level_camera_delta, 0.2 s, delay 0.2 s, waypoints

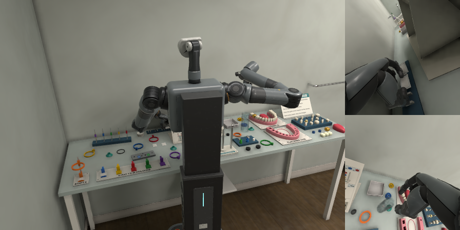R 484 573 1672, -1 100 0, 22 0 98, 17, tips 17 23 124, 26 69 125, 6 44 75, -13 40 67. L -82 887 1807, 7 100 5, -90 8 -43, 14, tips 18 -25 107, 26 -68 109, 6 -44 75, -13 -40 67. Base. Camera 1754, -2 40 92, 100 4 0

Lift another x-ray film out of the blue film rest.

R500500500500500501499t500499500i500499500m500500500r500500500 L498500500500500502501t500500500i500500501m500500501r500500501 B500500500
